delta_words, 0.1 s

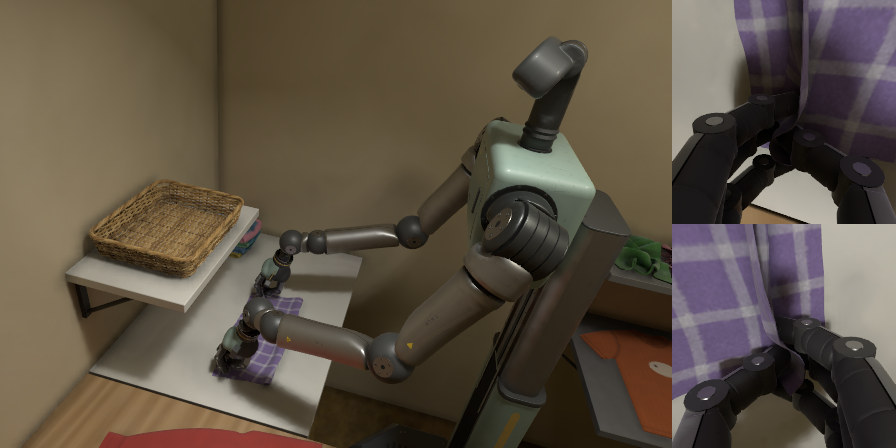R -106 1007 1129, -32 94 7, -93 -33 18, 0, tips 0 -4 145, 23 -2 145, 0 10 150, -23 -7 142. L -163 1007 830, -33 94 10, 89 35 -28, 0, tips 0 3 144, 23 2 145, 0 -10 149, -23 6 143. Base. Camera 1833, 7 53 84, 99 -13 0

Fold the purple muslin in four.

R right 2 tipnear 1 ccw 1 tipright 5 open 1t500517490i500495497m500481492r500500500 L right 1 tipnear 2 tipright 5t500486492i500506497m500515494r500500500
